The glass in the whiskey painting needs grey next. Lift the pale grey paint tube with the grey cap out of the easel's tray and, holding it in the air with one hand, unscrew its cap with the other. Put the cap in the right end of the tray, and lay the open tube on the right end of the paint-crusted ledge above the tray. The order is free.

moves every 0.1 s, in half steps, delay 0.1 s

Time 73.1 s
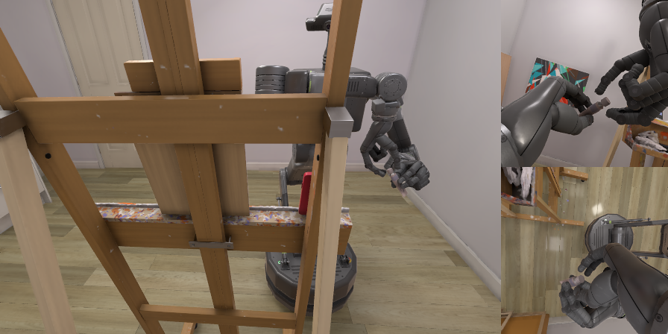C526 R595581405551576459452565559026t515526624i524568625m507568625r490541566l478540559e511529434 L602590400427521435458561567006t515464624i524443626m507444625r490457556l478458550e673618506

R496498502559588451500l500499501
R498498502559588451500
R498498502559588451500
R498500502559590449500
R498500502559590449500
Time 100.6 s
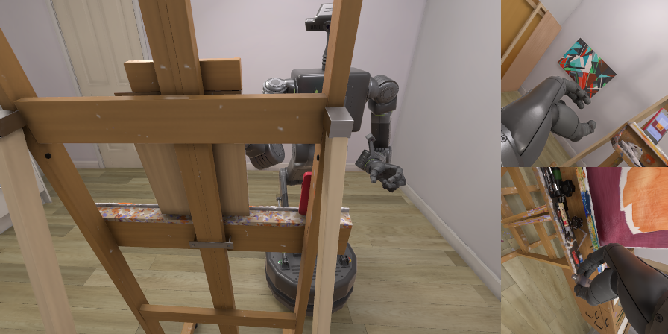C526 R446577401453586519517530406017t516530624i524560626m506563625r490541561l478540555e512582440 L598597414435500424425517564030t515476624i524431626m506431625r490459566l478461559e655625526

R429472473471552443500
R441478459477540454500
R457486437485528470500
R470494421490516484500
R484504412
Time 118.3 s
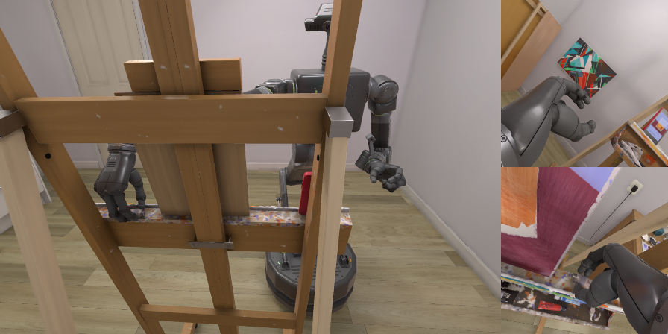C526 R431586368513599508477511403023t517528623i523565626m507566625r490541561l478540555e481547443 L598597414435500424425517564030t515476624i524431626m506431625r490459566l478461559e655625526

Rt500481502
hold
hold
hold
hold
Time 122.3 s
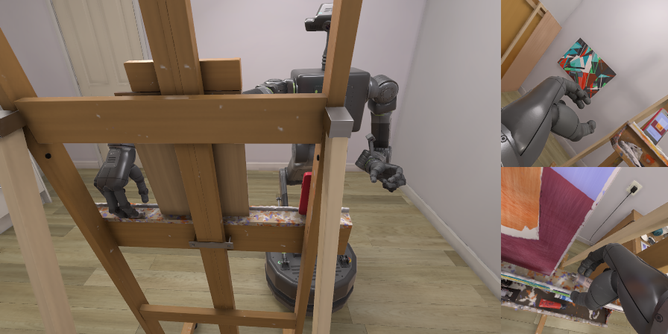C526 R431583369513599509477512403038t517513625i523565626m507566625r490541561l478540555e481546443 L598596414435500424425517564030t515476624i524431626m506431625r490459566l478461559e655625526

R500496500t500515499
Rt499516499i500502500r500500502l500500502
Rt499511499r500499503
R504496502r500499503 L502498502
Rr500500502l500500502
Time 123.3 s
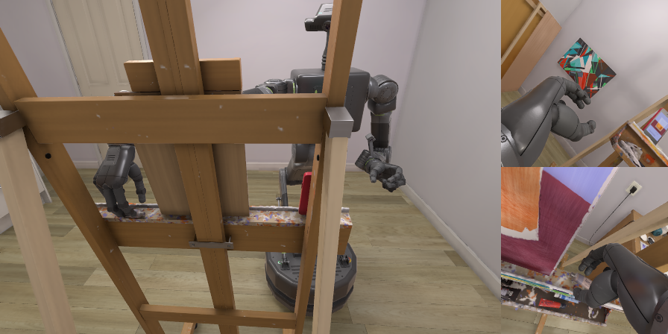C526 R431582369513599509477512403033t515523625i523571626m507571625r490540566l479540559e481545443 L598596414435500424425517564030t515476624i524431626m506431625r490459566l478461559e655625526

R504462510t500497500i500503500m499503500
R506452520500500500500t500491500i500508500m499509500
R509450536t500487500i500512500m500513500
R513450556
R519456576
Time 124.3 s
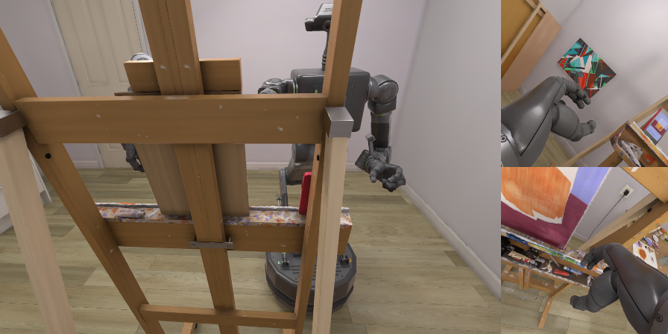C526 R436564396513599508477511403060t515510625i524584626m507584625r490540566l479539560e494553437 L598596414435500424425517564030t515476624i524431626m506431625r490459566l478461559e655625526

R507490530e508494496
R506494512
R502498504
hold
hold
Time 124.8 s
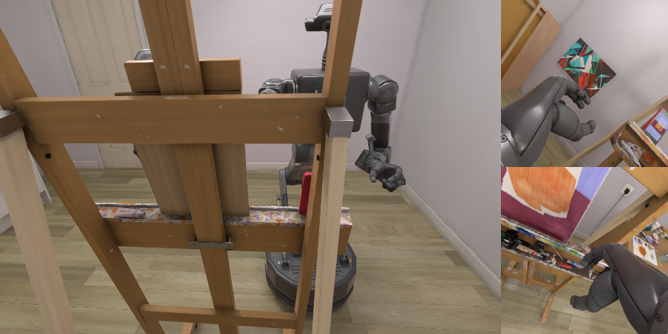C526 R437563401513599509477512403060t515510625i524584626m507584625r490540566l479539560e496553436 L598596414435500424425517564030t515476624i524431626m506431625r490459566l478461559e655625526

hold
hold
hold
hold
hold
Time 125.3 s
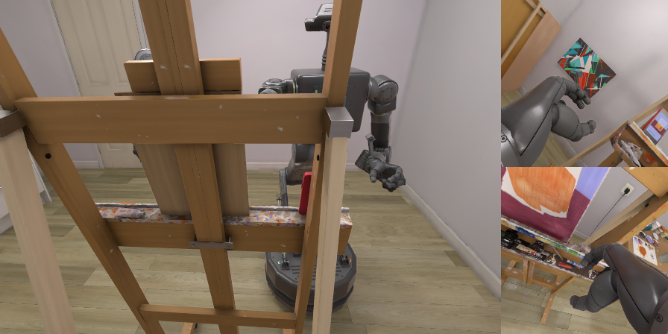C526 R437563401513599509477512403060t515510625i524584626m507584625r490540566l479539560e496553436 L598596414435500424425517564030t515476624i524431626m506431625r490459566l478461559e655625526

hold
hold
hold
hold
hold
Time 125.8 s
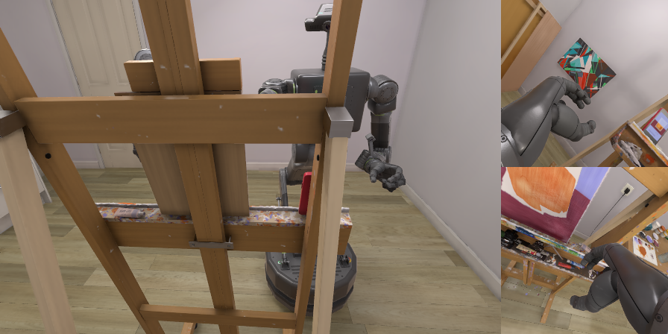C526 R437563401513599509477512403060t515510625i524584626m507584625r490540566l479539560e496553436 L598596414435500424425517564030t515476624i524431626m506431625r490459566l478461559e655625526

done
